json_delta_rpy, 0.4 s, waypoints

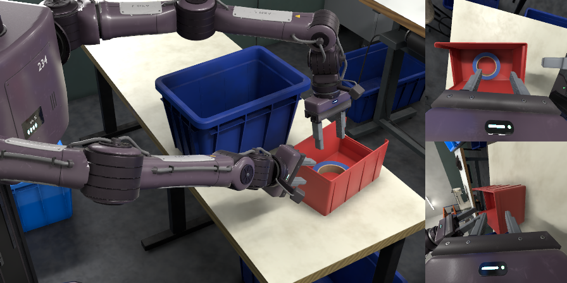R 644 248 150, 46 72 -51, -31 -41 -86, 41. L 684 368 166, 19 -15 -97, -60 -80 0, 63. Camera 725 -791 1043, -22 75 -62, 96 28 -1

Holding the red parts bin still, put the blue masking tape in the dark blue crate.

{"right": {"position": {"x": 5.3, "y": 4.8, "z": -6.4}, "rotation": {"roll": -0.9, "pitch": -1.8, "yaw": 1.5}}, "left": {"position": {"x": -1.1, "y": -0.5, "z": 0.1}}}
